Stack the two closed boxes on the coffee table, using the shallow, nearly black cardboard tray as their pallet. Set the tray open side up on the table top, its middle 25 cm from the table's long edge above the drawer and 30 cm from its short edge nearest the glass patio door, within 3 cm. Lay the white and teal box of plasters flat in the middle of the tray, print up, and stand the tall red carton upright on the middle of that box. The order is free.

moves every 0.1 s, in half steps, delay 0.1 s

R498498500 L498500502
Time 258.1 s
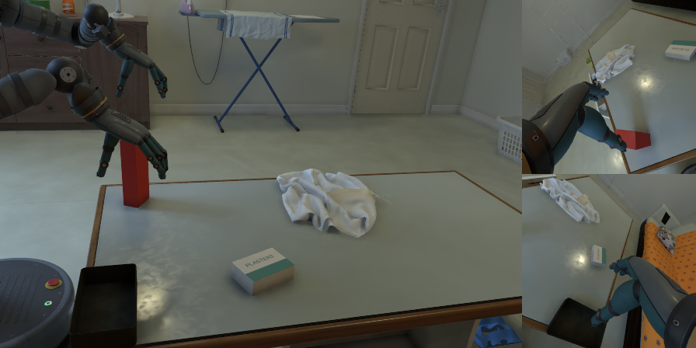C523 R443593459500600500597500525096t515488623i521606624m504606625r487607622l472604602e366561414 L425577554500600500403500476096t515512623i521394624m504394625r487393622l472396602e368548604

Rt500499499i500502499
Rt500492497i500509496m500505498r500503499
Rt498485492i500517490m500514492r500510495l499505497
Rt499480487i500522485m500518487r500514491l499511492
Rt499484487i500517487m500517486r500519485l498517485
R498500502t500490491i500511490m500512490
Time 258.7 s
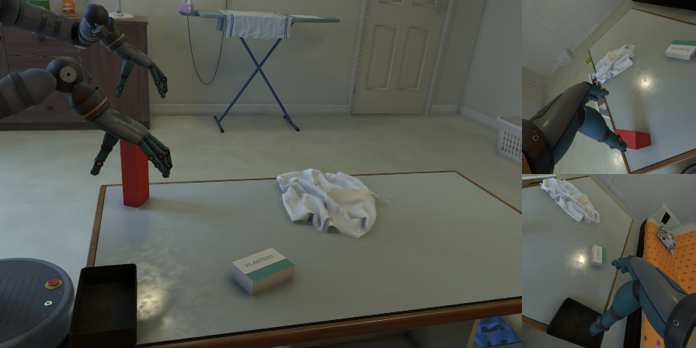C523 R443593459500600500597500525096t514470613i521623615m504622615r487618615l471612597e366561414 L425577554500600500403500476096t515512623i521394624m504394625r487393622l472396602e368548604

Rt501496495i500504495
Rr500504497l500504495
Rl499504495
R492492492502500500500l499504495 L491490516
R483480479504500500500 L484474539
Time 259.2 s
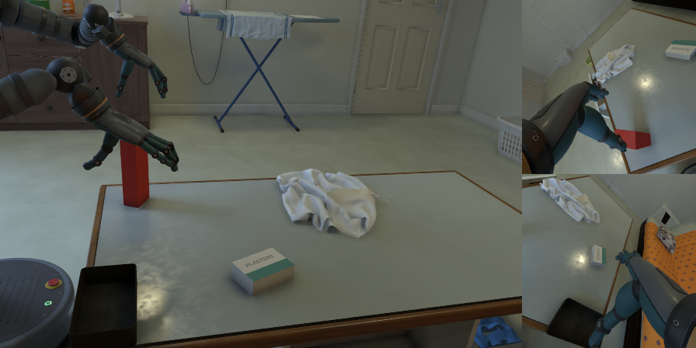C523 R443593458500600500597500525096t515464606i521629607m504631608r487631605l470622587e366560414 L424577554500600500403500476096t515512623i521394624m504394625r487393622l472396602e367547605

R478472469506500500500 L477462561
R476468465506500502500 L474456573
R476468463508500502500 L472452579
R476466461508500502500 L470448583
R476468461508500502500 L472450579
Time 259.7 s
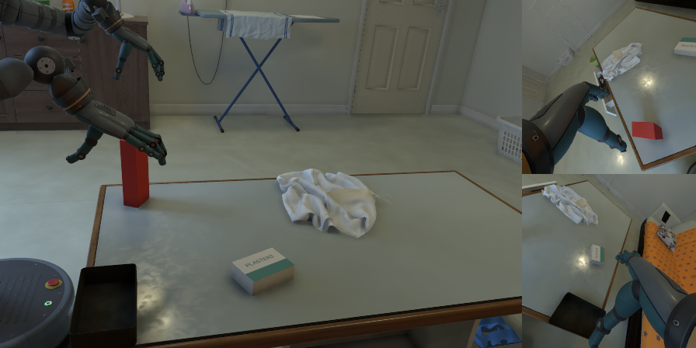C523 R437586449499600507597500524096t515464606i521629607m504631608r487631605l469624585e357557410 L418566573500600500403500476096t515512623i521394624m504394625r487393622l472396602e352540618

R478472465508500502500 L474456571
R478474467506500502500 L477462563
R480474469504500502500 L479466557
R485482479504500500500 L484476539
R492492492502500500500 L493490518
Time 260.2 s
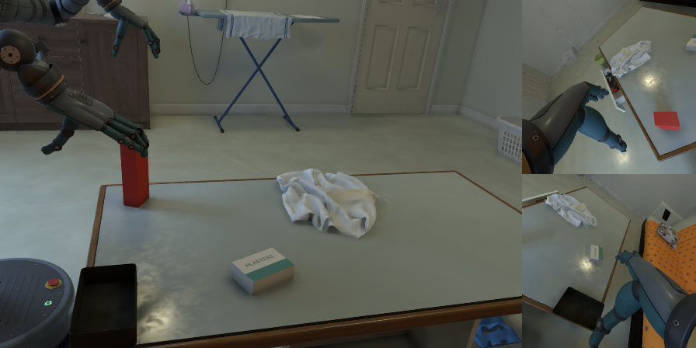C523 R431578440497599513597499524096t515464606i521629607m504631608r487631605l469624585e352559410 L412555590500600500403500476096t515512623i521394624m504394625r487393622l472396602e339534623

hold
hold
hold
hold
hold
L496500500
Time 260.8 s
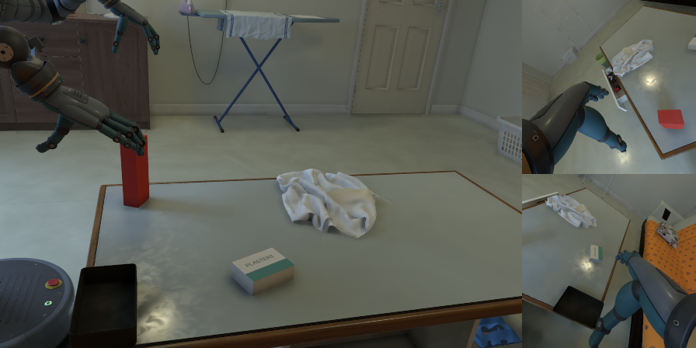C523 R431577440497599514597500524096t515464606i521629607m504631608r487631605l469624585e352559410 L412554592500600500403500476096t515512623i521394624m504394625r487393622l472396602e339534623

R496498502
hold
hold
hold
R498502500 L498502500
R498508500e502506498 L498508500e498504502
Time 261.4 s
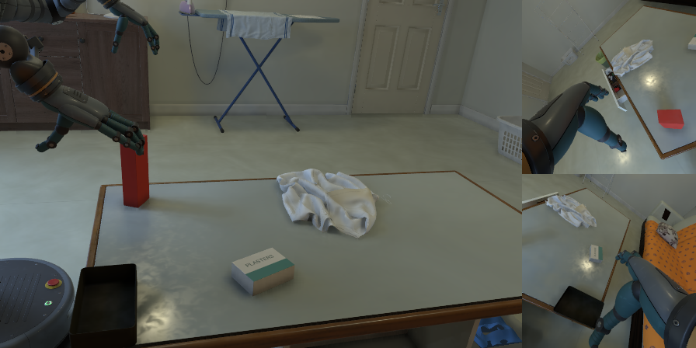C523 R431578440497599514597500524096t515464606i521629607m504631608r487631605l469624585e352559410 L412554591500600500403500476096t515512623i521394624m504394625r487393622l472396602e339534623

R498518500e504516498 L498518500e498514502
R498524500e504524498 L498524502e500526500
R498532500e504532500 L498532502e500536500
R498540500e502538500 L498542500e500542500
R498548500e500544502 L498548500e498544500
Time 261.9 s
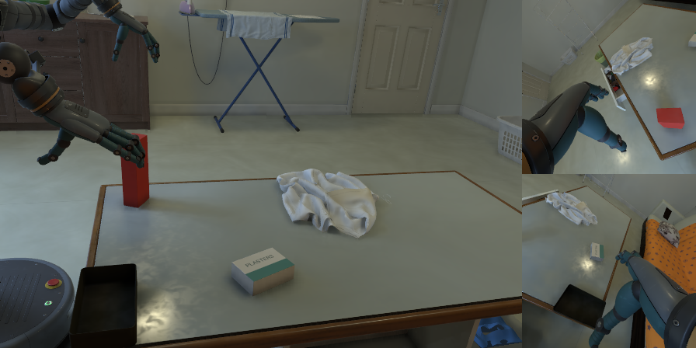C523 R431586440497599514597500525096t515464606i521629607m504631608r487631605l469624585e352567410 L412563591500600500403500476096t515512623i521394624m504394625r487393622l472396602e339541624

R498548500e500542502 L496548500e496544500
R498542500e502538500 L496542500e498542500
R498538500e504538498 L498538500e502540500
R498540500e504540500 L500540500e502542500
R498542500e502540500 L498542502e500544500
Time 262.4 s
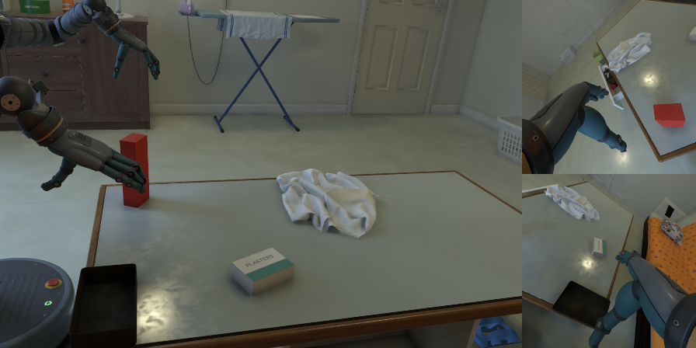C523 R431599440497599514597500524096t515464606i521629607m504631608r487631605l469624585e351579411 L412575591500600500403500476096t515512623i521394624m504394625r487393622l472396602e338553624

R498538502e502538498 L498540502e500542500
R498538502e504538498 L498538500e502542500
R498540500e502542500 L498540500e502544500
R498542500e502542500 L498542500e500544500
R498544500e502542500 L498544500e500544500
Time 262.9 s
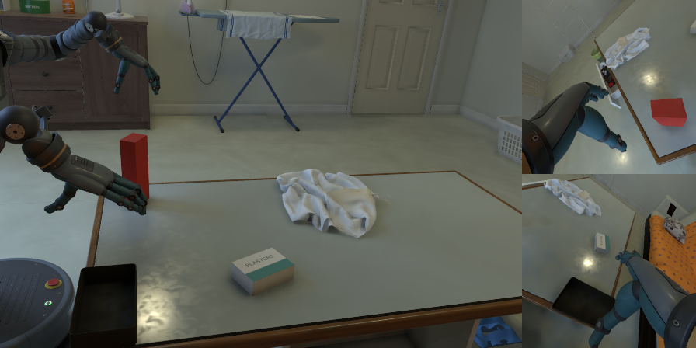C523 R431610440497599514597500524096t515464606i521629607m504631608r487631605l469624585e351591410 L411587591500600500403500476096t515512623i521394624m504394625r487393622l472396602e338565624

R498540500e504540500 L498540500e502542500
R498540500e502540500 L498540500e500542500
R498536500e502538498 L498538500e502540500
R498542500e502540500 L498542500e500544500
R498540500e504540500 L498540502e502542500
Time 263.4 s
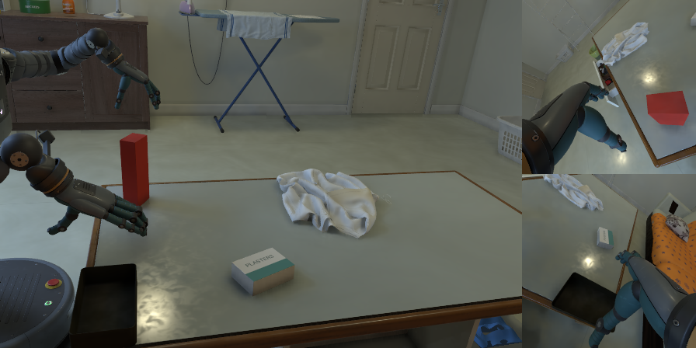C523 R431622440497599514597500525096t515464606i521629607m504631608r487631605l469624585e351603410 L411599591500600500403500476096t515512623i521394624m504394625r487393622l472396602e338576624

R500540500e504540500 L500540500e502542500
R500538500e502538500 L500540500e502542500
R498536500e502536500 L498538500e500540500
R498536500e502536500 L498536502e500538500
R498536502e502536498 L498536502e500538500
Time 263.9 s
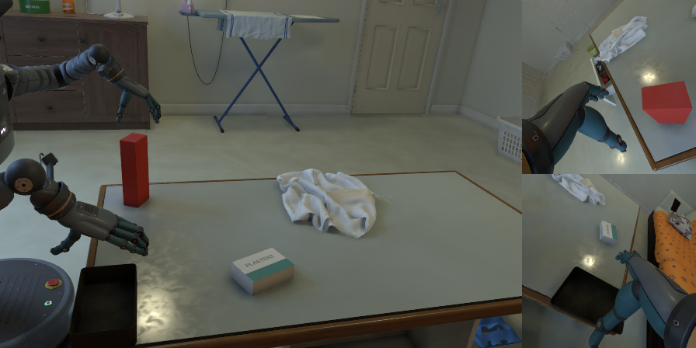C523 R431633440497599514597500524096t515464606i521629607m504631608r487631605l469624585e352614411 L411610591500600500403500476096t515512623i521394624m504394625r487393622l472396602e338587624

R498540502e502538498 L498540500e500540500
R498540500e502540500 L498540500e502542500
R498534500e504538500 L498534500e502540500
R498526500e506534498 L498528500e504538498
R500518500e506524496 L500520500e504528498
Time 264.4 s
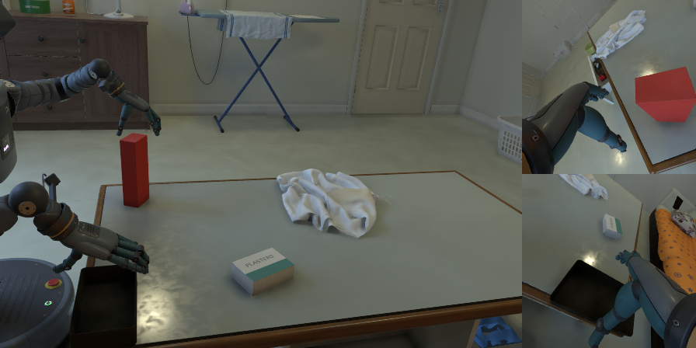C523 R431643440497599514597500524096t515464606i521629607m504631608r487631605l469624585e352625410 L411620591500600500403500476096t515512623i521394624m504394625r487393622l472396602e338598624

R500510500e504512498 L500510500e502514500
Le502506500
hold
hold
hold
R500524498t500502502i500498502m500498502r500497502l501497503
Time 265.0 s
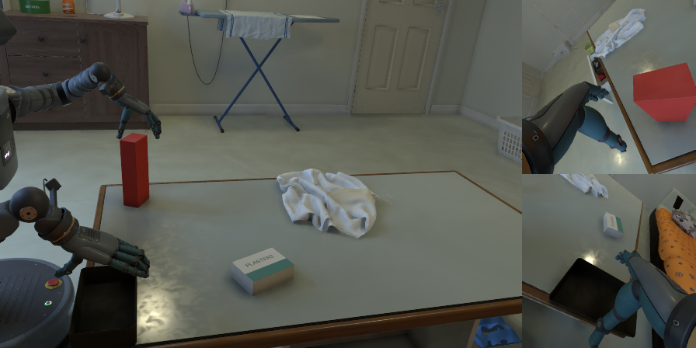C523 R431644440497599514597500524096t515464606i521629607m504631608r487631605l469624585e352626410 L412621591500600500403500476096t515512623i521394624m504394625r487393622l472396602e339600624

R502548496t500505505i500495505m500495505r500495505l501497504
R502550496i500495504
R500540498t500501501i500499501m500499500
R500534498t500503502i500497501m500499500
R498528500t500501501i500499500r500499500
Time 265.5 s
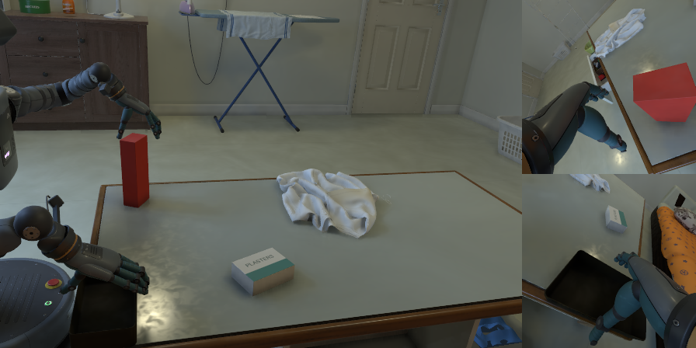C523 R431655439497599514597500525096t515468610i521625611m504627612r487626609l471621589e349631412 L412621591500600500403500476096t515512623i521394624m504394625r487393622l472396602e339600624

R498516500t500502501i500497502m500498502
Rt500504502i500497502m500497502
Rt500499500i500502499m501500500
Ri500502499m500501500
Rt500499500i500499501m500498502r500498502l501497503
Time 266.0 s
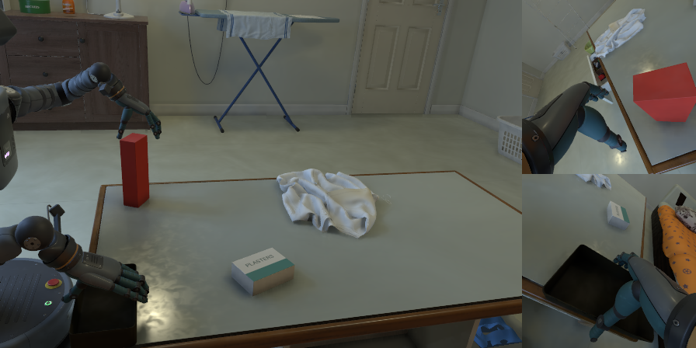C523 R431658439497599514597500524096t515470612i521623612m504625613r487625609l471621588e348631413 L412621591500600500403500476096t515512623i521394624m504394625r487393622l472396602e339600624

Rt500506504i500492507m500491507r500492506l501492507
Rt500512507i500489508m500487508r500488509l501489510
Ri500487508m500488508r500488508l501490508
Rt500505503i500490505m500488506r500488507l500490507
Rt500498499i500496502m500502499r500499500l500501499
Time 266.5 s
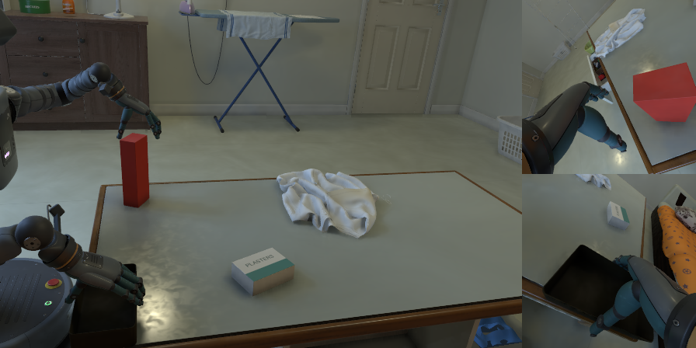C523 R432658439497599514597499524096t515476617i521615619m504613622r487613618l472610598e348631413 L411621591500600500403500476096t515512623i521394624m504394625r487393622l472396602e339600624

R498502500500500502500t499501500i500497501m500504497r500498500l500501500
Rt499503501m500504497l501500500 L498500500
Rt500510504i500494503m500495502r500499500l501500500
Rr500501500l500495503
Rt500509503i500493503m500495502r500499500
